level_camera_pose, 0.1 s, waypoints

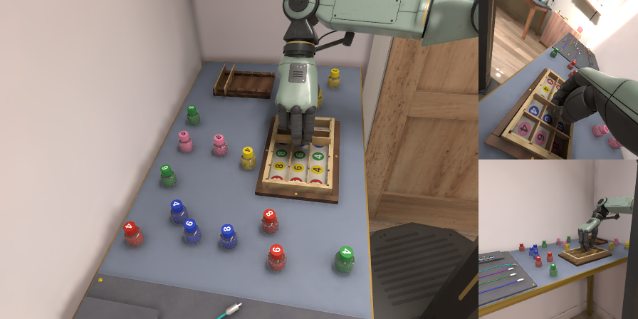R 95 528 589, -2 100 -7, -20 -7 -98, 0, tips 20 47 148, 30 64 150, 9 64 150, -13 52 67. Base. Camera 574, -6 71 70, 100 8 0
R524632397498600493480493402000t500500500i500500500m500500500r500500500 B500500500

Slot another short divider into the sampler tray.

R524633397498600493480493402000t502513495i499494497m499494497r500499500 B499500500
